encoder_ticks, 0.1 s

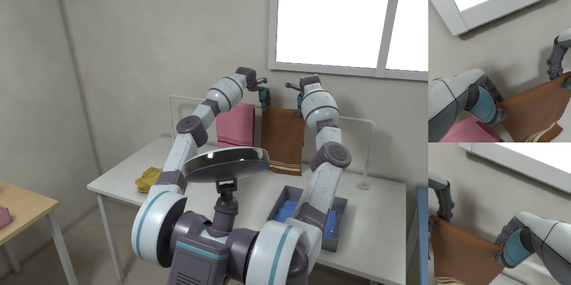R joints 136 7 -64 38 61 -70 33, 1082 4 1176, 14 21 -97, 99 0 14, 13, tips 20 39 154, 30 72 156, 5 71 157. L joints 141 20 -80 35 85 -68 20, 1082 194 1176, 7 -21 -98, -100 -1 -7, 13, tips 20 -39 155, 30 -73 156, 6 -72 156. Torso joints 293. Base. Camera -554 -367 1816, 79 43 -44, 46 -89 -4
3591,2124,1324,2477,2743,1256,2421,13,20,39,154,30,72,156,5,71,157,3653,2273,1137,2450,3010,1274,2277,13,20,-39,155,30,-73,156,6,-72,156,293,0,0,2048

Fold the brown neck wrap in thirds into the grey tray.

3594,2128,1324,2486,2743,1249,2424,0,22,54,150,29,62,153,6,62,153,3657,2277,1138,2458,3009,1271,2281,0,22,-57,150,30,-64,153,6,-65,153,294,0,0,2048
